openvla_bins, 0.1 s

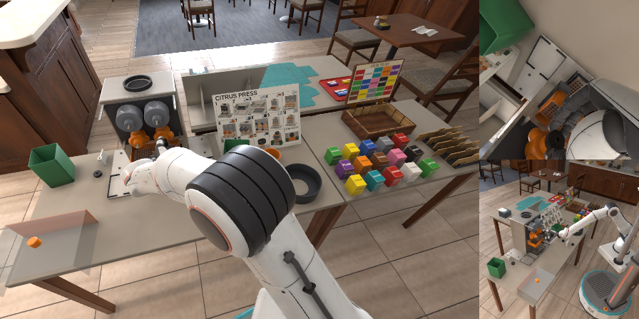R -285 -55 859, -26 -72 65, 9 65 76, 25, tips 21 42 176, 34 89 178, 9 88 177, -14 61 80, -31 59 72. Base. Camera 827, 0 -67 -74

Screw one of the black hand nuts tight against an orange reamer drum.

128 128 128 129 129 127 50 128 127 128 128 129 128 128 129 128 128 128 128 128 128 128 128 128 128
